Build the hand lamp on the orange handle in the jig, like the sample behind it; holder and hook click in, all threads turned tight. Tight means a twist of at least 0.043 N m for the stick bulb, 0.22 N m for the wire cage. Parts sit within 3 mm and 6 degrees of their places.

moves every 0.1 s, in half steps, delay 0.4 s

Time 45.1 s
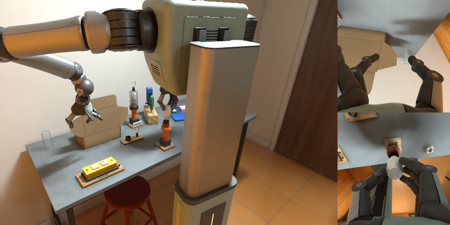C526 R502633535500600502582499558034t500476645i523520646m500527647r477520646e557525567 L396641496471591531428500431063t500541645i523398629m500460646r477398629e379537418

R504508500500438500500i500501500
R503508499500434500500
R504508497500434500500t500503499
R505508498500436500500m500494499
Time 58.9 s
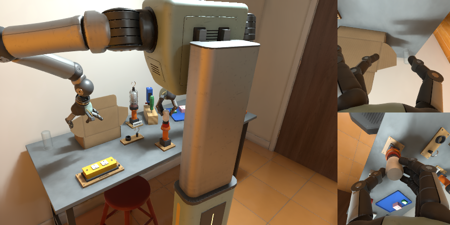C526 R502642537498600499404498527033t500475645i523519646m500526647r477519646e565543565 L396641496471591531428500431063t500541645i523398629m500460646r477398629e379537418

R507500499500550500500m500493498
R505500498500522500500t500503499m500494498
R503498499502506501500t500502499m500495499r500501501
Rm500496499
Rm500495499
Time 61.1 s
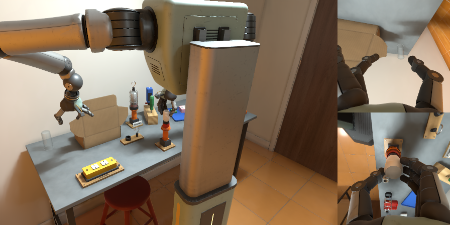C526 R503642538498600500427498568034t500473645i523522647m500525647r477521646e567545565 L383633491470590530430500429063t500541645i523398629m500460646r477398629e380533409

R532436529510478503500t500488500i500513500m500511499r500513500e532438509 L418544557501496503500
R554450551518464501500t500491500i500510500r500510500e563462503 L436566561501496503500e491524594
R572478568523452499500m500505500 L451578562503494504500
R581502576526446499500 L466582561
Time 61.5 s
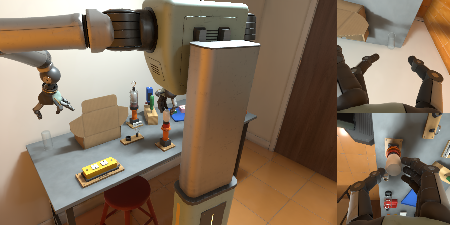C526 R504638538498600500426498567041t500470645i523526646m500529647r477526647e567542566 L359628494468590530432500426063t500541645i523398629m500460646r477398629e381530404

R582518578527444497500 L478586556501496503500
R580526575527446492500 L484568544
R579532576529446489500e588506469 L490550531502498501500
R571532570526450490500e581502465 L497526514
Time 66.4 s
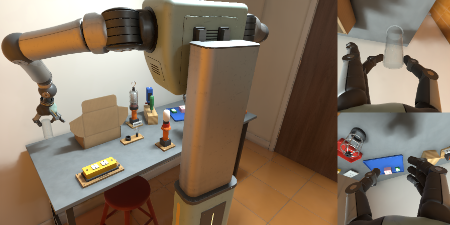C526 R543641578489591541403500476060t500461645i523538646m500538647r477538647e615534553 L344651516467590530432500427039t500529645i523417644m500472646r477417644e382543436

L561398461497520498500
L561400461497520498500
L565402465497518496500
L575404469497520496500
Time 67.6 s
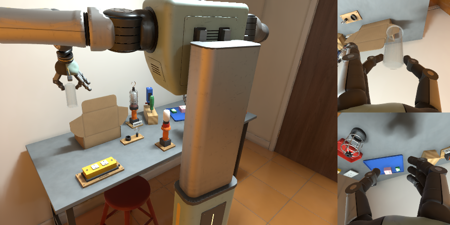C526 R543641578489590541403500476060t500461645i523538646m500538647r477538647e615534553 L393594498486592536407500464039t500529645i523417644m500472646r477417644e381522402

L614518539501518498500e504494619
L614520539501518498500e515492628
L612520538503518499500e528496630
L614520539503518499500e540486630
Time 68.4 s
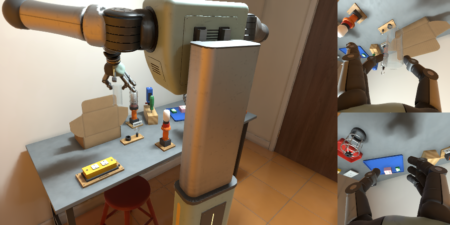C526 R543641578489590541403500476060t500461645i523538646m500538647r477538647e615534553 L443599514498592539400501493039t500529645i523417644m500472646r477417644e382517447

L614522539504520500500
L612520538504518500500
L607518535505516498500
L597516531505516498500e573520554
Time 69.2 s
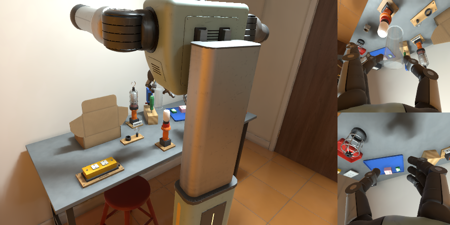C526 R543641579489591541403500476060t500461645i523538646m500538647r477538647e615534553 L493609532510590542402501520039t500529645i523417644m500472646r477417644e415521493

hold
hold
hold
L500498496
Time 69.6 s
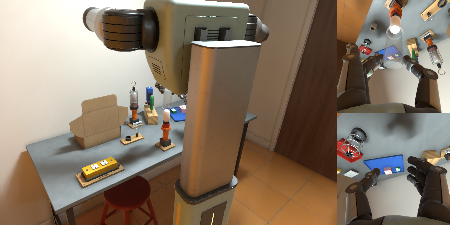C526 R543641578489591541403500476060t500461645i523538646m500538647r477538647e615534553 L502611535512589543403500525039t500529645i523417644m500472646r477417644e424523499

L500504496501500498500
L498514495
L496520495501500498500
L497520496
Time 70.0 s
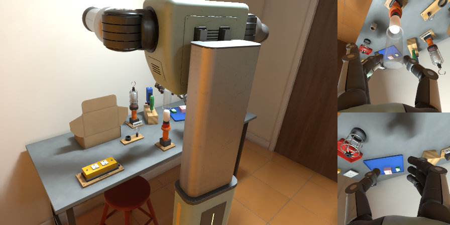C526 R543641578489591541403500476060t500461645i523538646m500538647r477538647e615534553 L502611535512589543403501525039t500529645i523417644m500472646r477417644e424523499

L499528497
L499540497
L500552496
L499558497
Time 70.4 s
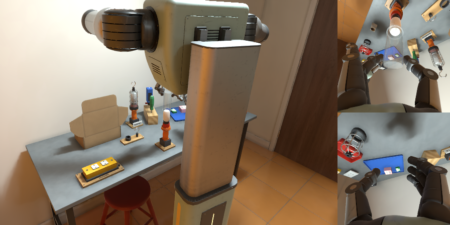C526 R543641578489591541403500476060t500461645i523538646m500538647r477538647e615534553 L502614535513589544403502525039t500529645i523417644m500472646r477417644e423526499

L500554496
L500542496
L498528495e499516497
L499510497e500502500
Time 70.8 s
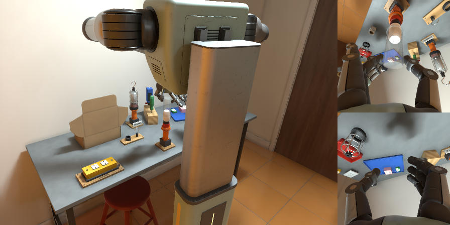C526 R543641578489591541403500476060t500461645i523538646m500538647r477538647e615534553 L502624535513589543403502525039t500529645i523417644m500472646r477417644e423533498

L499500497
hold
hold
hold
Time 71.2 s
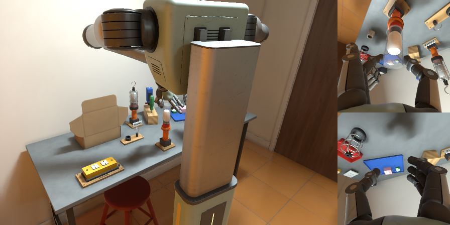C526 R543641578489591541403500476060t500461645i523538646m500538647r477538647e615534553 L502632535513589544403502525039t500529645i523417644m500472646r477417644e423540497

hold
L497498496
hold
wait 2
L501512498498500499500
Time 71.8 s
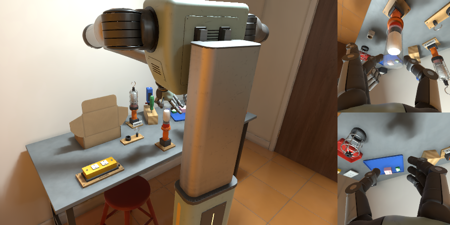C526 R543641578489591541403500476060t500461645i523538646m500538647r477538647e615534553 L502632535513589544403502525039t500529645i523417644m500472646r477417644e423539497

L500526500
L498532499
L498528499
L499516497
hold
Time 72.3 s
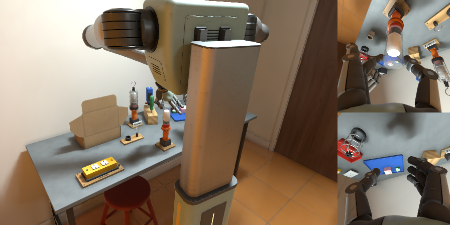C526 R543641578489591541403500476060t500461645i523538646m500538647r477538647e615534553 L502634535513589543403502525039t500529645i523417644m500472646r477417644e423540497

hold
hold
Ri500501500r500501500
Rt500494501i500509501m500505501r500509501
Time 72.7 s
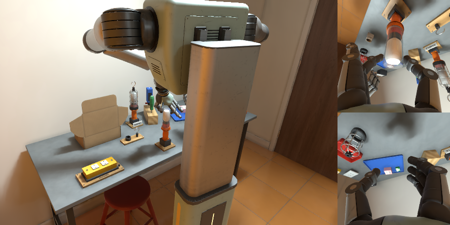C526 R543641578489591541403500476060t500461645i523538646m500538647r477538647e615534553 L502639536513589543403502525039t500529645i523417644m500472646r477417644e423544496

Rt500483503i500527501m500516503r500526501
Rt500472502i500544496m500528502r500544496
Rt500469499i500549487m500530499r500549487 L499500497
Ri500537485m500522497r500537485
Rt500486497i500521488r500521488
Rt500494498i500513490r500514490
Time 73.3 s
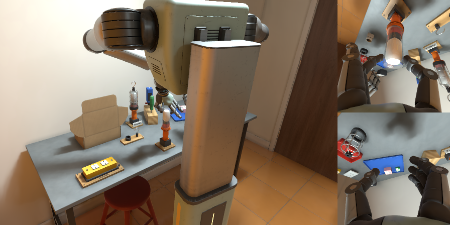C526 R543641578489591541403500476069t500456646i523546648m500543648r477546648e615534553 L502639535513589543403502525039t500529645i523417644m500472646r477417644e423544496

hold
R501498498501496498500t500500499m500499500 Lt500489497i500495497m500517495r500495497
R511502501498484492500t500504500m500495500 Lt500496499i500498499m500506499r500498499
R526506507494470485500t500508500m500491500 Lt500501500i500500501m500499500r500500501
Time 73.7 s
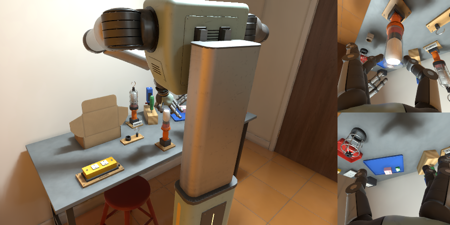C526 R543641578489591541403500476126t500427646i523595635m500573647r477594635e615534553 L502639535513589543403502525039t500529645i523417644m500472646r477417644e423544496

R544512516491448475500t500510500m500490500
R559518522488426468500t500510499m500489499 Lt500501500
R564520525485416469500t500509499m500489499 Lt500501500m500500499
R568522526483410470500t500507500m500489500 L499496497t500504500i500495497m500498500r500495497
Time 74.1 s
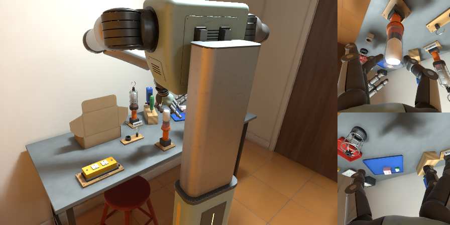C526 R544641579490591540404502471126t500426645i523602629m500572647r477603629e616533553 L502639535513589543403502525040t500529645i523416643m500471647r477416643e423544496

R569522527482406471500t500506500m500490500 L498480495t500508500i500490494m500493500r500490494
R568522526483406477500t500506500m500489500 L495460493t500511500i500489493m500490500r500486490
R566522526483408481500t500507500m500488500e493508505 L484440488500496500500t500508500i500491494m500493500r500488491e487458502
R562518524483416486500t500508500m500488500e485512510 L469432482498494499500i500493495r500489491e475446495
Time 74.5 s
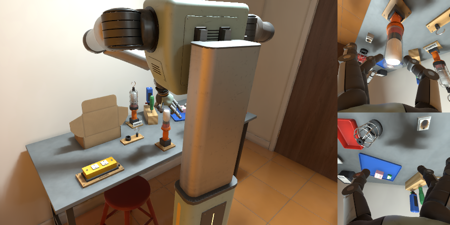C526 R556645583492596527432515428103t500438645i523602629m500559647r477603629e621531550 L502639535513589543403502525044t500531645i523417644m500469647r477417644e423544496

R548514517484434491500t500509499m500488500 L437446481497488501500i500495496r500492494
R531508510490454494500t500509500m500488500 L406472479496480503500t500498500i500492493m500502500r500494495
R514502503495476497500t500509500m500488500 L388498479497474501500t500494500m500505500
Rt500509500m500489500 L385520477499474502500t500491500m500509500r500499499
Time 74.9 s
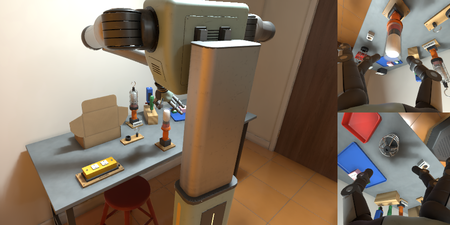C526 R571651589497599510498510400084t500444645i523602629m500546646r477603629e621531550 L500632534513589543403502524060t500539645i523407637m500462646r477406636e421539496

Rt500509500m500495500 L391534478498474503500t500488500m500511500e439512441
Rt500509500m500496500 L394544480498474503500t500496499m500507499e446514440
Rt500510500m500498500 L402550482499476502500t500481495i500499499m500528491r500504503e453520437
Rt500511500 L413548483501478503500t500499500i500496497m500501500r500499500e461522444
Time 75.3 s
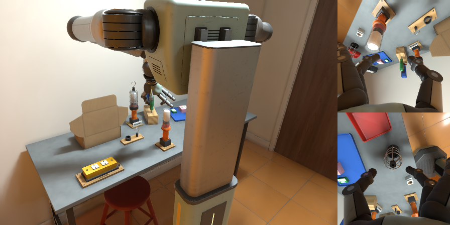C526 R579653592500600500534500406062t500453645i523602629m500533647r477603629e618532551 L482625531507590542401502511059t500539645i523402633m500462646r477398629e408532488

Rt500502500m500498500 L432536487501482503500t500497501m500500502e472518457
Rt500511497i500498502m500481494r500498501 L454526488500488500500m500491504e483512470
Rt500502500i500501500m500499500r500499500 L476512493
Rt500505500m500503501r500500499
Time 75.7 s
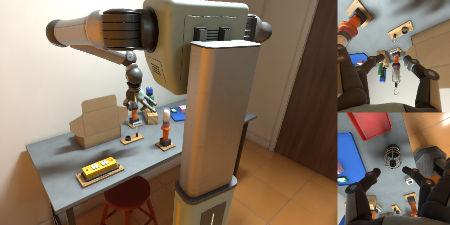C526 R579653592500600500534500406046t500462645i523602629m500526647r477603629e618532551 L459634527497591542400501492037t500530644i523401632m500475645r477398630e396536474

R501498498t500502501 L501498498
Rm500505501r500501499
Rt500502500r500500501
hold
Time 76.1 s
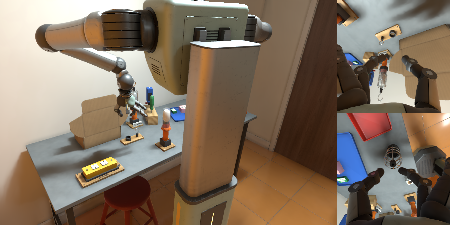C526 R579653592500600500534500406027t500471644i523602630m500516644r477601630e618532551 L448641525493591541402500482033t500527645i523398629m500476647r477398629e392539467

R497496496r500500501
R497496496
hold
Rr500501499
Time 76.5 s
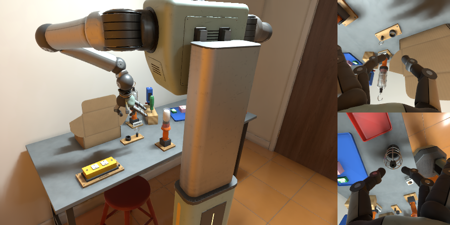C526 R579653592499600500534500406034t500473645i523603629m500525647r477602629e618532551 L448641525493591541402500482033t500527645i523397629m500475647r477398629e392539467

hold
hold
R497516498501502498500t500504500m500496500
R496536500501504498500t500503499i500499501m500496499r500501499
R497544498t500510498i500497503m500486496r500499501
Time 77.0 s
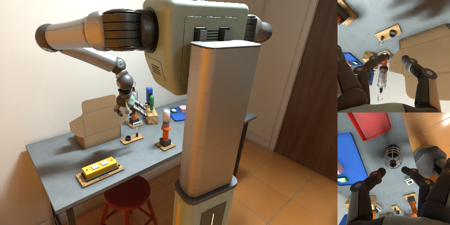C526 R579653592500600500534500406034t500473645i523603629m500525647r477601630e618532551 L448641525493591541402500482033t500527645i523397629m500475647r477398629e392539467

R497540498t500502500i500499500m500498500r500501499
R499524497502502501500t500504501m500497501
Rt500505501m500503502
R500498496500500500500t500502500m500495499
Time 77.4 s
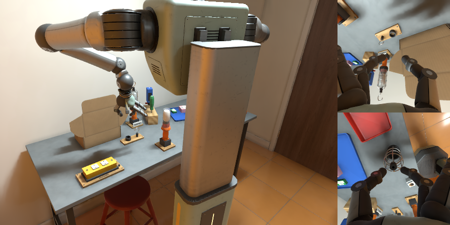C526 R578659592500600500532500405029t500475645i523603629m500522646r477601630e616534553 L448641525493591541402500482033t500527645i523397629m500475647r477398629e392539467

Rt500507497i500501500m500486495r500498501
R499498497t500508496i500497502m500482492r500495504
Rt500509496i500495504m500484493r500493506
Rt500511496i500494505m500485494r500494504
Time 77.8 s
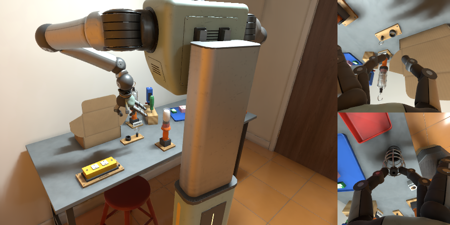C526 R578663593500600501532501405021t500480645i523598633m500519646r477601631e614537554 L448641525493591541402500482033t500527645i523397629m500475647r477398629e392539467

R501496498t500509498i500493505m500489497r500496503
R499486497r500497502
R499474497r500495503
R499458497t500508497i500496503m500488495r500497502
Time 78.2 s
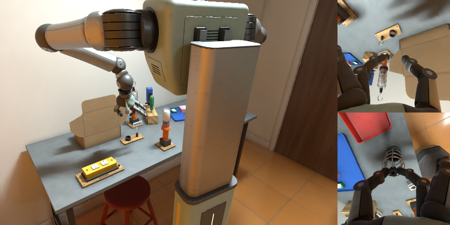C526 R578663592500600500532500405015t500481644i523596635m500514645r477593637e613537554 L448641525493591541402500482033t500527645i523397629m500475647r477398629e392539467

R499448497i500495503m500488495r500497502
R499456497t500510496i500496502m500485493r500497502
R499466497t500512495i500499500m500482492r500498501
R499480497t500514494i500499500m500479490
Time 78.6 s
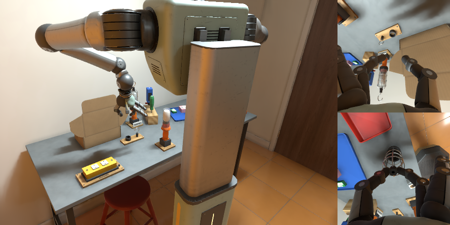C526 R578660592500600500532500405013t500483644i523589640m500514645r477588640e615536553 L448641525493591541402500482033t500527645i523397629m500475647r477398629e392539467

Rt500515493i500497501m500476488
Rt500517492i500495502m500474486r500499501
Rt500518492i500495502m500473486r500498501
R497496496500498500500i500495502r500498501
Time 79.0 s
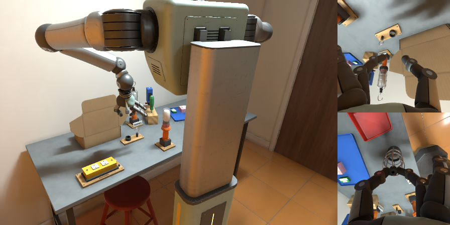C526 R578651592500600500532500405012t500483644i523585642m500513645r477585642e619532551 L448641525493591541402500482033t500527645i523397629m500475647r477398629e392539467

R490486490500492500500r500501499
R479472481500484500500i500498501r500500499
R464454471500472500500r500499500e498478503
R449438460500460500500t500515493m500477488r500497502
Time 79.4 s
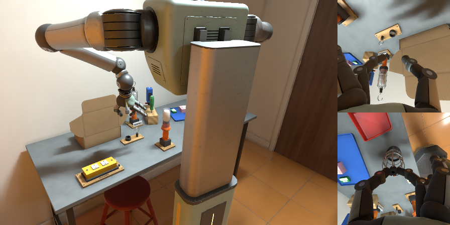C526 R578651592500600500532500405011t500484644i523580644m500512645r477584643e619532551 L448641525493591541402500482033t500527645i523397629m500475647r477398629e392539467

R439426454500452500500t500509497i500499501m500485494r500494503
R434422449500448500500t500507498m500489496r500495502
R431418447500446500500t500509497m500486494r500499500
R432418446500446500500t500511496m500482492r500499500
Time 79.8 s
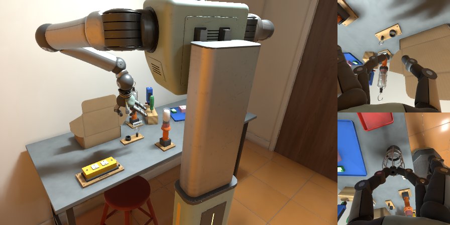C526 R572644588500600500547500412011t500484644i523578645m500512645r477583643e619529551 L448640525493591541402500482033t500527645i523397629m500475647r477398629e392538467

R433420448498446499500t500514494i500500499m500480490r500499500
R431420447498446499500t500516493m500477488e457462524
R431420447500448500500t500518492m500475486e452456524
R432420446500446500500i500501500m500473485e449442522
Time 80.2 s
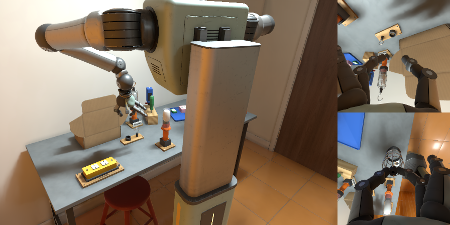C526 R558627578500600501578501437012t500483644i523577646m500513645r477579645e619524551 L448641525493591541402500482033t500527645i523397629m500475647r477398629e392538467

R428422444498444499500t500518492e437428522
R428430444498444499500e426426518
R425440442498442499500e420436515
R418448438500440500500e412448515
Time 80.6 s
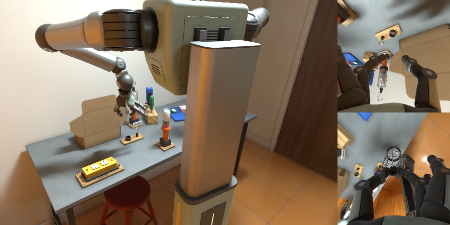C526 R543610567500600501596501473011t500483644i523577645m500512645r477577645e612516555 L448640525493591541402500482033t500527645i523397629m500475647r477398629e392539467

R414466433500438500500e402466516
R410484431497436501500e392474513
R419508436497442501500t500516493m500476488e394490509
R428522444499450502500t500515494m500478489e402502507
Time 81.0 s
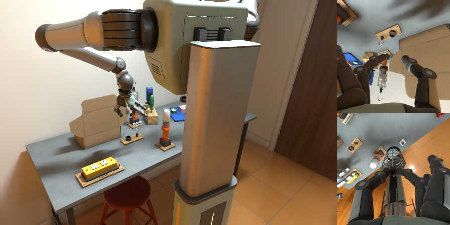C526 R527595555500600501599500517011t500483644i523578645m500512645r477578645e597500559 L448641525493591541402500482033t500527645i523397629m500475647r477398629e392539467

R449524460499464502500t500512495m500482491
R469518473499478502500t500511496i500499500m500484493r500499501
R486510488499490502500t500509497m500487494
Rt500507497m500489495
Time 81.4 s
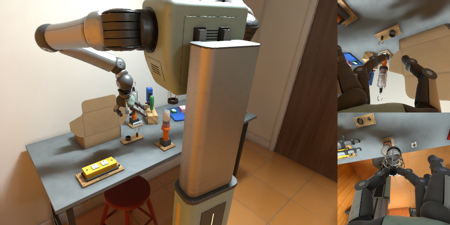C526 R508594541501600500580499559011t500483644i523577645m500512645r477578645e574494562 L447641525493591541402500482033t500527645i523397629m500475647r477398629e392539467

Ri500501500
R504498497502500501500t500507497
Rr500501499
R499498497
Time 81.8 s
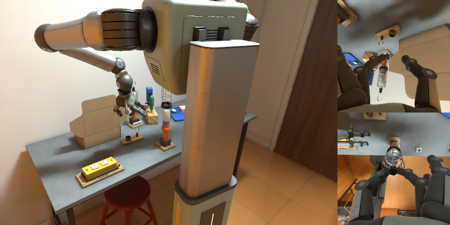C526 R501598536500600500571500571012t500483644i523576645m500512645r477577646e563496562 L447641525493591541402500482033t500527645i523397629m500475647r477398629e392538467

R501500498 L499498497
R504506500499500502500 L491498492
R506512501 L480498487
R504508500499500502500 L475498484
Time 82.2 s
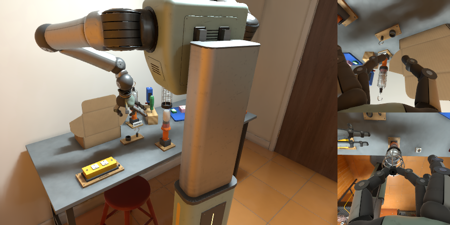C526 R501598536500600500571500571012t500483644i523578645m500513645r477577646e563496562 L447641525493591541402500482033t500527645i523397629m500475647r477398629e392538467

R503504499 L471498482
R501508498 L471500482
R501514498 L476500482
R501518498 L485498489
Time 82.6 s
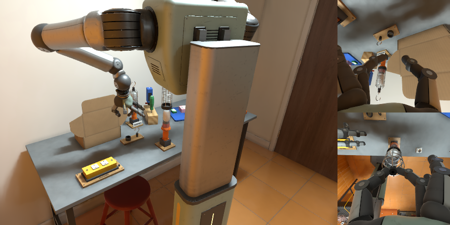C526 R502600537499600500571501571012t500483644i523578645m500512645r477578645e563497563 L444640523493591541402500483033t500527645i523397629m500475647r477398629e390538464

R501516498
hold
R503502499
hold
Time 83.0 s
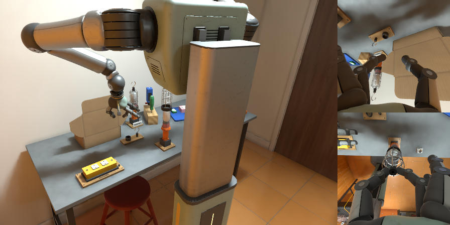C526 R502602537499600500571501571012t500483644i523578645m500512645r477578645e564499563 L438641520493591541402500482033t500527645i523397629m500475647r477398629e386537456

hold
R502498497
hold
L503500499
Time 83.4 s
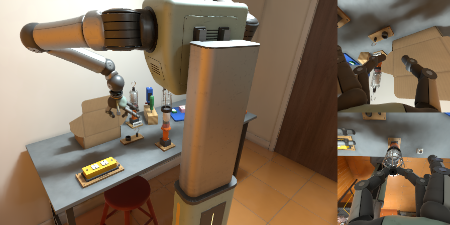C526 R502604537499600500571501571012t500483644i523578645m500512645r477578645e563500564 L438641520493591541402500483033t500527645i523397629m500475647r477398629e386537456

R505498498
hold
R503500499
hold
hold
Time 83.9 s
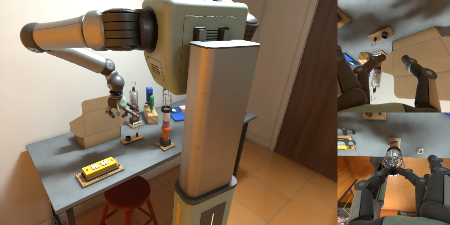C526 R502604537499600500571501571012t500483644i523578645m500512645r477578645e563500564 L438641520493591541402500483033t500527645i523397629m500475647r477398629e386537456

R502514497
R502534497
R501554498
R500568500e480542507 L503498499
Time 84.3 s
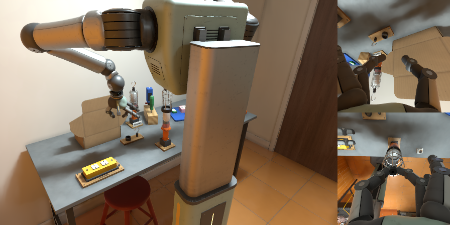C526 R502604537499600500571501571012t500483644i523578645m500512645r477578645e563500564 L438641520493591541402500483033t500527645i523397629m500475647r477398629e386537456

R503576499
R503568499502496501500t500510496m500486494
R502546497502474501500t500512495m500483492
R501524498500448500500t500514495m500480491
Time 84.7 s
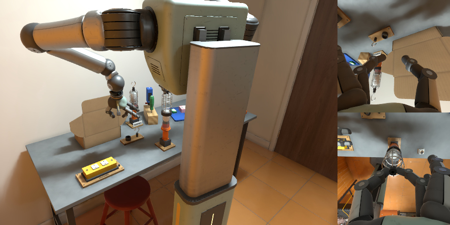C526 R502611537499600500571501571012t500482644i523578645m500512645r477578645e561505565 L438641520493591542402500482033t500527645i523397629m500475647r477398629e386537456

R499510497500434500500t500516494m500478489
R501504498500432500500t500518493m500475487
R501504498500430500500t500518492m500474486e486488497
R501504498499430502500
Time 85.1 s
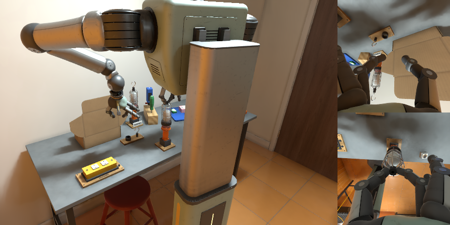C526 R502626537499600500565501576012t500483644i523578645m500512645r477578645e557514566 L439641520493591541402500483033t500527645i523397629m500475647r477398629e386537456

R501504498500432500500
R501504498500438500500
R501506498500458500500
R501510498500480500500
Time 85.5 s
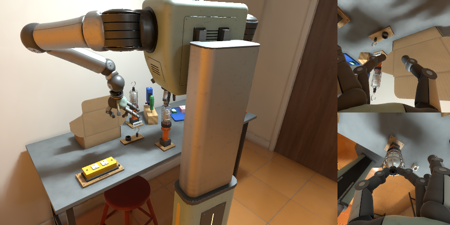C526 R502628537500600499520501598011t500483644i523578645m500512645r477578645e555513565 L439641520493591541402500482033t500527645i523397629m500475647r477398629e386537456

Rt500515493m500477488
R503500499499498502500t500509497i500499500m500485494r500499501
R503502499t500510496m500483493
Rt500513495m500480491
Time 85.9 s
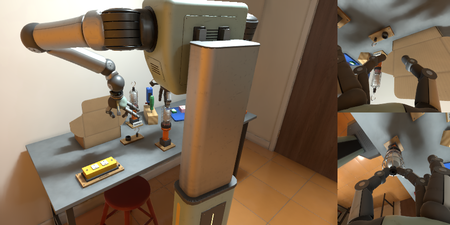C526 R502629537500600499476501597011t500484644i523578645m500512645r477578645e553512565 L438641520493591541402500482033t500527645i523397629m500475647r477398629e386537456

R503502499502510501500t500516493i500501500m500476488
R503502499501550498500t500518492m500473486
R504502497500592500500r500501499e510520503
R504502497500614500500
